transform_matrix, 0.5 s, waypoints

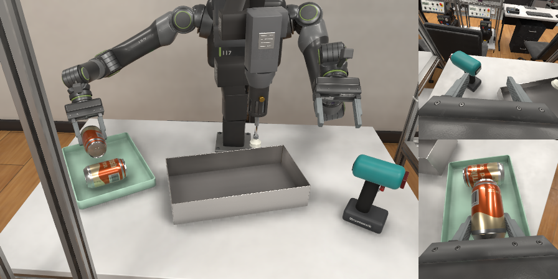R 563 -473 72, 55 33 -76, 50 -86 -1, 63. L 688 233 227, 85 0 -53, 0 -100 1, 80. Camera 1482 -18 657, -85 -8 -53, -8 100 -1
right matrix: 0.663 0.504 0.554 0.563 0.381 -0.864 0.331 -0.473 0.645 -0.008 -0.764 0.072; gripper: 0.063
left matrix: 0.527 0.001 0.850 0.688 0.005 -1.000 -0.002 0.233 0.850 0.006 -0.527 0.227; gripper: 0.080

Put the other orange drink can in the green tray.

right matrix: 0.663 0.504 0.553 0.562 0.383 -0.864 0.328 -0.479 0.643 -0.005 -0.766 0.033; gripper: 0.084
left matrix: 0.528 0.001 0.850 0.689 0.006 -1.000 -0.003 0.234 0.850 0.007 -0.528 0.226
